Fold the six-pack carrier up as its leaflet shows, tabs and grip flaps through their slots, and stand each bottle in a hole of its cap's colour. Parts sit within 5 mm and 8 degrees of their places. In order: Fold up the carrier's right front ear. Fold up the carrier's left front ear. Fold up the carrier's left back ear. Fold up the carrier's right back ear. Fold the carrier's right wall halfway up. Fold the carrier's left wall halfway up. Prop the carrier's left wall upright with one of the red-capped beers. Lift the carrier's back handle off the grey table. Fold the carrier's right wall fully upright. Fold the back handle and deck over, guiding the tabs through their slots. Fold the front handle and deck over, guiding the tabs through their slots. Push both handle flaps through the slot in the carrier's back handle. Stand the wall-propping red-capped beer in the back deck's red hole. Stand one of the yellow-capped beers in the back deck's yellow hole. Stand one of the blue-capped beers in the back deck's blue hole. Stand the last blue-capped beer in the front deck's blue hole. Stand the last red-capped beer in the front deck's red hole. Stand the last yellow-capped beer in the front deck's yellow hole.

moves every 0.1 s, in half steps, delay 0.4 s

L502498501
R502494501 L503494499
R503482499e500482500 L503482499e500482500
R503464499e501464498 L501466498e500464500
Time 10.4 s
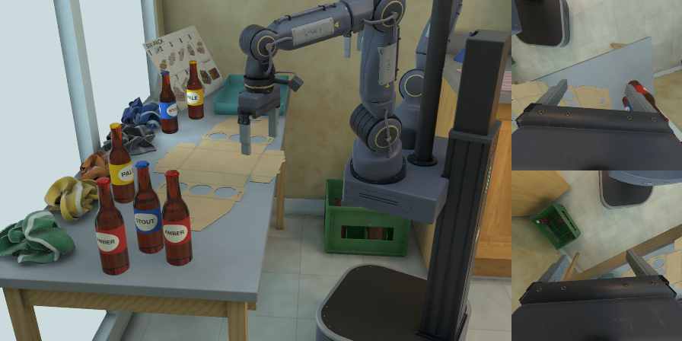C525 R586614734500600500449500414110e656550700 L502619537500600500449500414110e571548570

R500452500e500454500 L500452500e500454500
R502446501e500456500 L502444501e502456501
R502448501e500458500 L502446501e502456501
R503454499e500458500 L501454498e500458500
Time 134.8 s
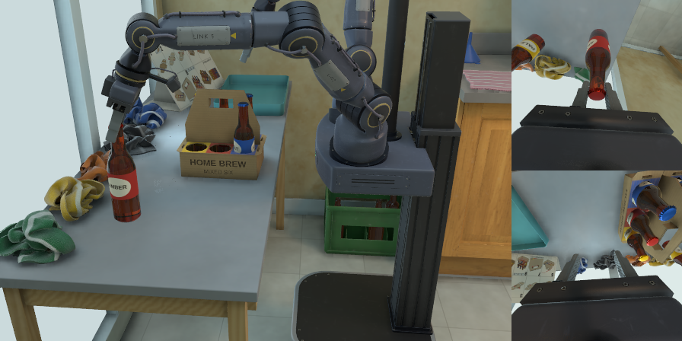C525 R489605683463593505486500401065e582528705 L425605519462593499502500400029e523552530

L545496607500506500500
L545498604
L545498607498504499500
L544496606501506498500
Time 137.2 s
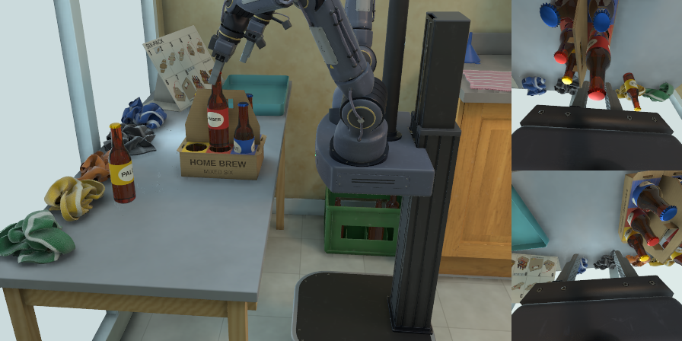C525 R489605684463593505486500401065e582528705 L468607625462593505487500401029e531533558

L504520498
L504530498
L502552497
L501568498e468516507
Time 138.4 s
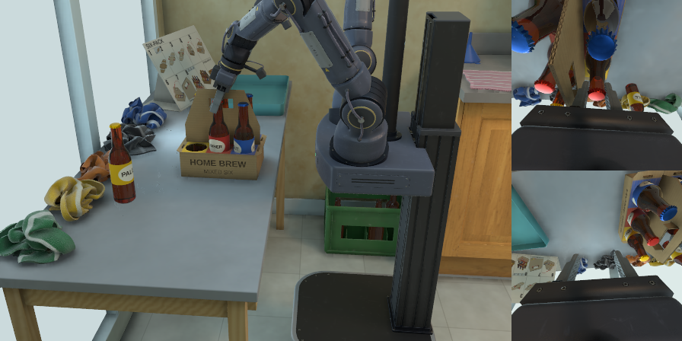C525 R489605684463593505486500401065e582528705 L468628625462592505487500401029e523537561

L504468498
L499436497
L485416490
L469414478
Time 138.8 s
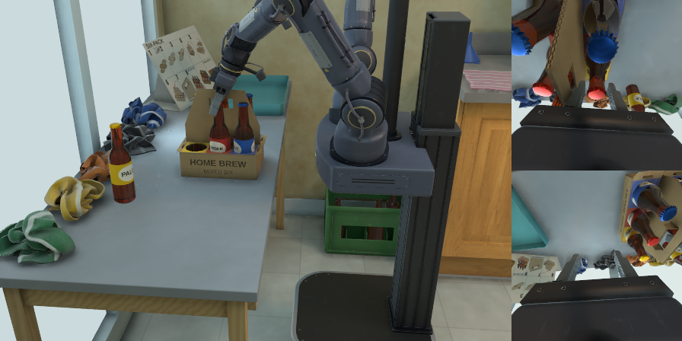C525 R489605684463593505486500401065e582528705 L468629625463593505487500401042e522537561

L444442461
L423474446500500500507
L411494438
L413500440500500500512e464528482
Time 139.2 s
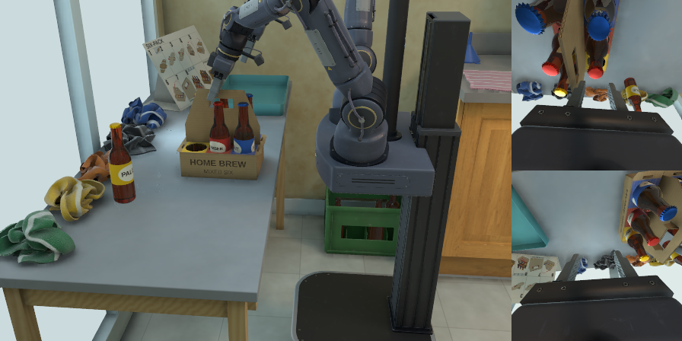C525 R489605684463593505486500401065e582528705 L466616624463593505487500401042e527535559

L411502438
L413502440499500502509
L411502438
L412502441501500503505
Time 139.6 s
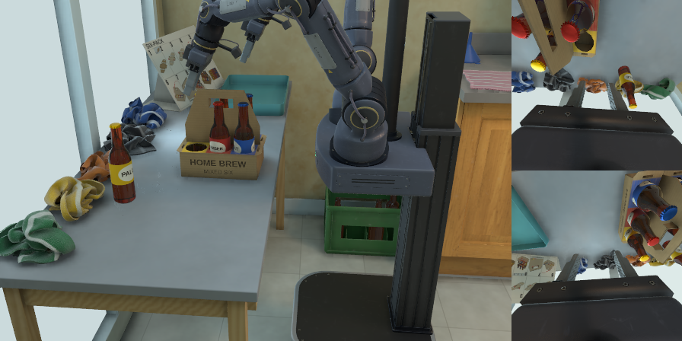C525 R489605684463593505486500401065e582528705 L450611613463593505486500401043e525537556

L412504441
L413508440
L416516442
L426520449
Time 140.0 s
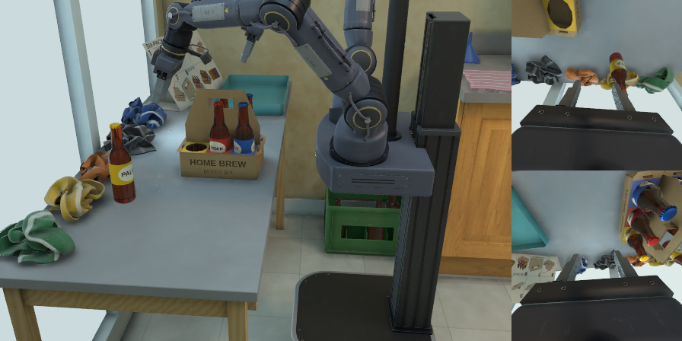C525 R489605684463593505486500401065e582528705 L430611601463593505486500401064e517544553

L439522458
L454520468
L477512484
hold
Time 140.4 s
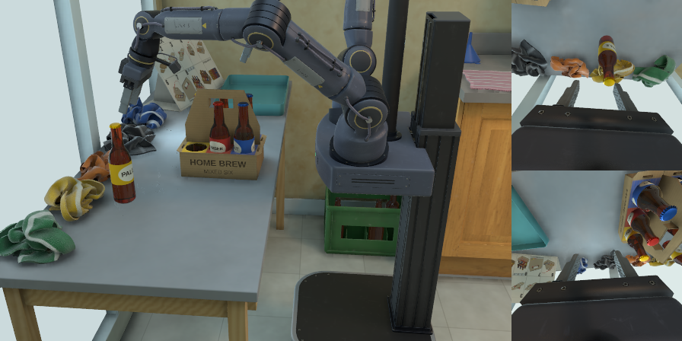C525 R489605684463593505486500401065e582528705 L412614589463593505486500401064e507554553

hold
hold
hold
hold
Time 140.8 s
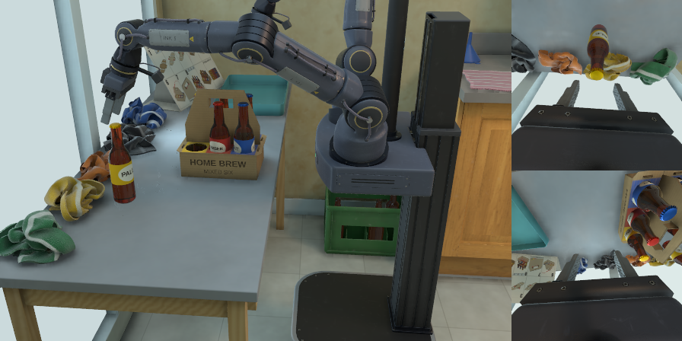C525 R489605684463593505486500401065e582528705 L404618583463593505486500401064e500562555

L502496501
L502496504
hold
hold
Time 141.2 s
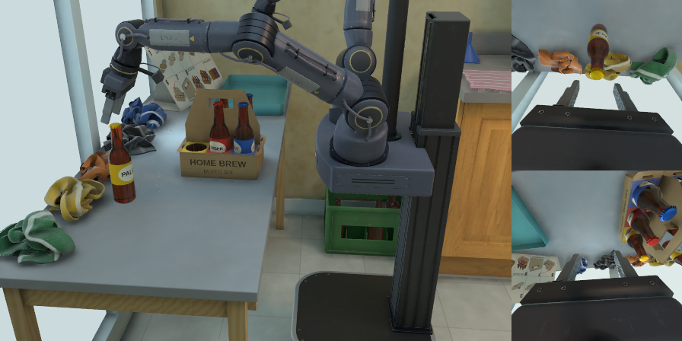C525 R489605684463593505486500401065e582528705 L404618583462593505486500401064e500561555

L503498499
hold
L503506499
L503524499
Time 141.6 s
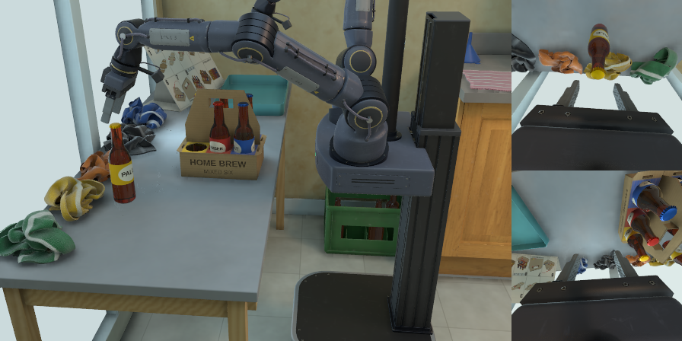C525 R489605684463593505486500401065e582528705 L404618584462593505486500401064e500561555

L503540499e491516492
L503546499e490520490
L503540499498500499500
L503530502
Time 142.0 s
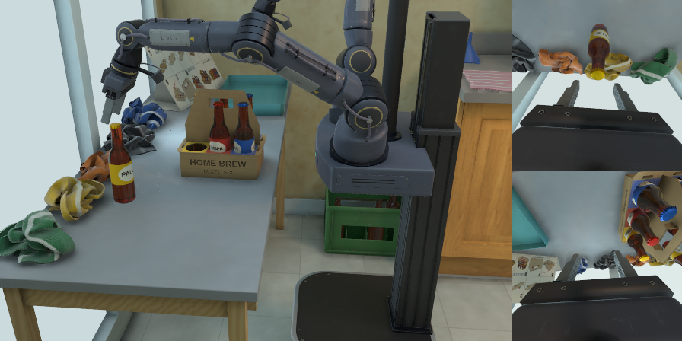C525 R489605684463593505486500401065e582528705 L404619584462592505486500401064e500561555

L502518501500500500500
L503508499
hold
hold
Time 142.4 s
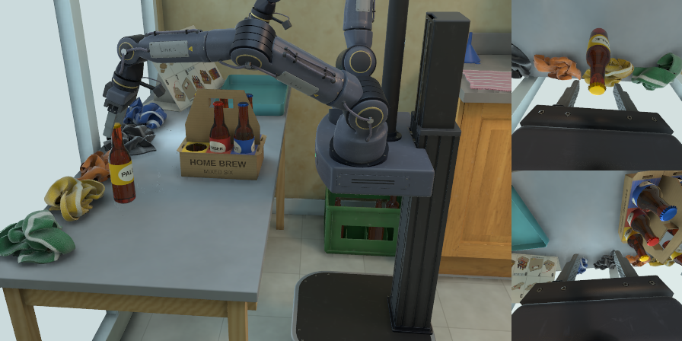C525 R489605684463593505486500401065e582528705 L404628583463593505487500401064e499564553

L503498499500500500460
L503498499500500500460
L503498499500500500460
L503498499500500500460
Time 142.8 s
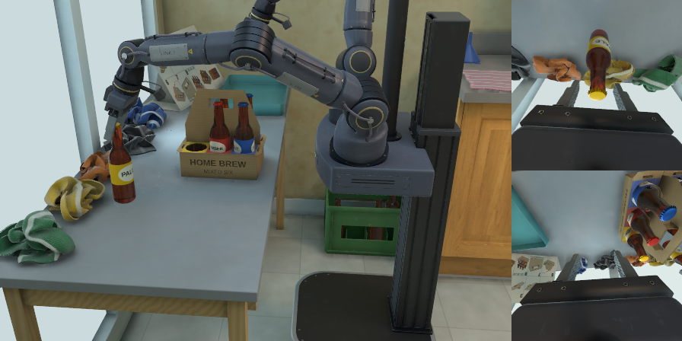C525 R489605684463593505486500401065e582528705 L404630584463593505487500401064e498565553

L502498501500500500460
hold
L502498501
hold
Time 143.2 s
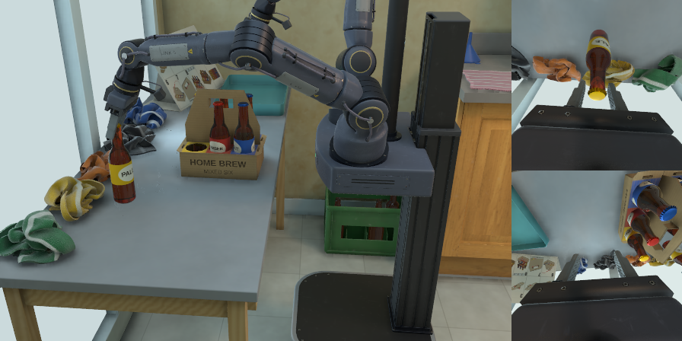C525 R489605684463593505486500401065e582528705 L404630584463593505487500401034e499565553

L505486503
L510464507
L515430513
L521400519
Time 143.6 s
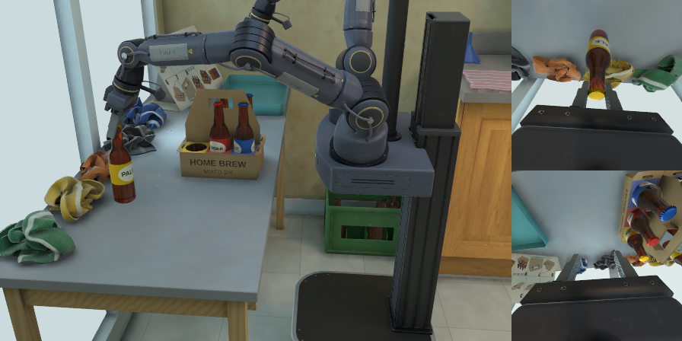C525 R489605684463593505486500401065e582528705 L404630583463593505487500401029e498565553

L532392532
L545406544
L562432558
L574466568e536458501
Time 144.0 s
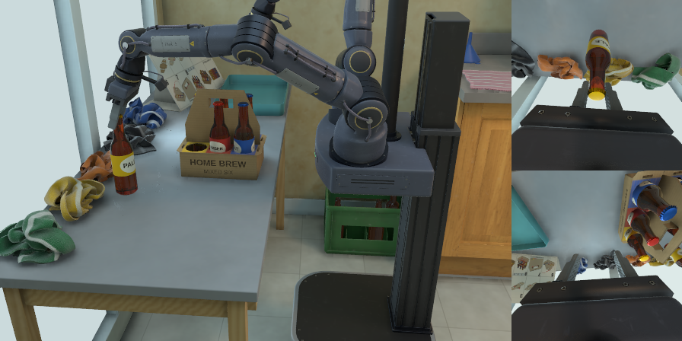C525 R489605683463593505486500401065e582528705 L406621585464593505486500401029e500562554

L582488579
L583500577
L585500581
L585500578
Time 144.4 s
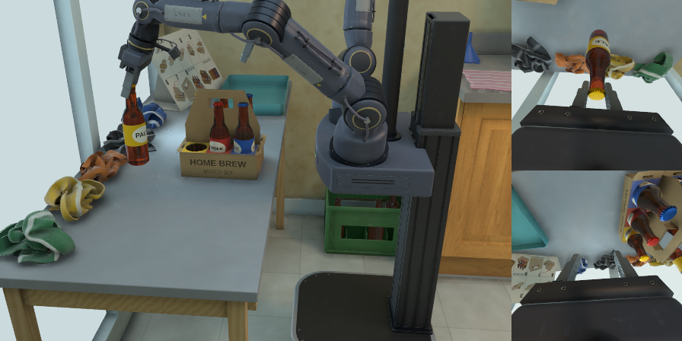C525 R489605684463593505486500401065e582528705 L416605595463593505487500401029e507552557

L580500575
L576502570
L561500557
L548498543
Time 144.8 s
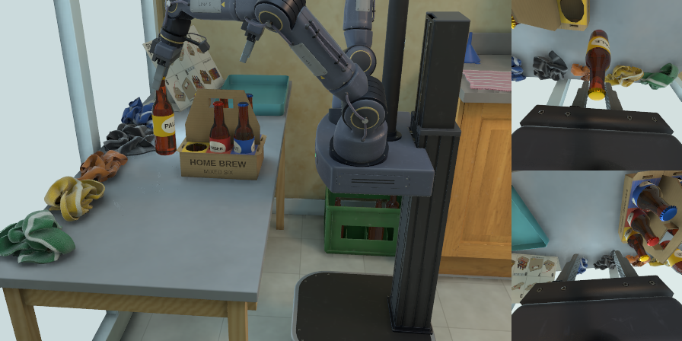C525 R489605684463593505486500401065e582528705 L433605612463593505487500401029e514544558

L532496527
L515496510
hold
L501496498
